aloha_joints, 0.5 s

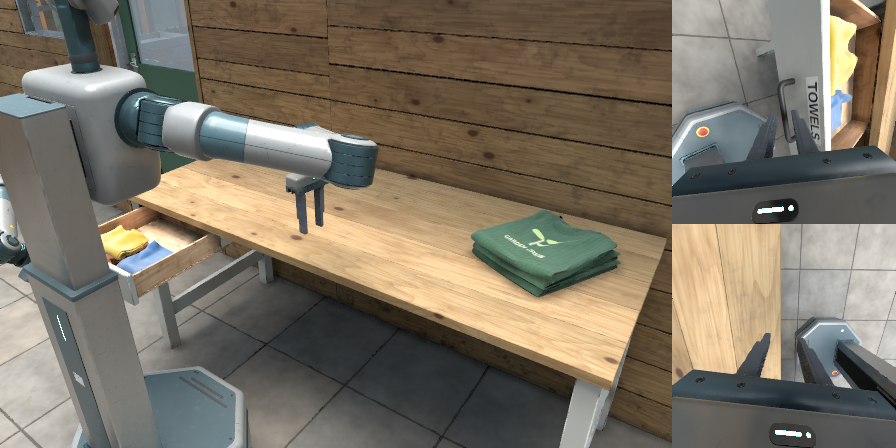R joints 70 75 -87 135 75 -83 -21, 393 -371 941, -1 0 -100, -99 14 1, 50. L joints -9 56 -117 118 -69 -93 34, 25 317 714, 67 -1 -74, 74 0 67, 29. Torso joints 786. Base. Camera -614 -1230 1648, 70 54 -47, 60 -80 -3
[-0.156, 0.985, -2.036, 2.054, -1.203, -1.621, 0.599, 0.22, 1.219, 1.311, -1.512, 2.355, 1.312, -1.441, -0.372, 0.39, 0.786, 0.000, 0.000, 0.000]

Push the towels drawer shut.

[-0.118, 0.970, -2.003, 2.019, -1.143, -1.572, 0.610, 0.22, 1.219, 1.311, -1.512, 2.355, 1.313, -1.442, -0.372, 0.39, 0.786, 0.000, 0.000, 0.000]
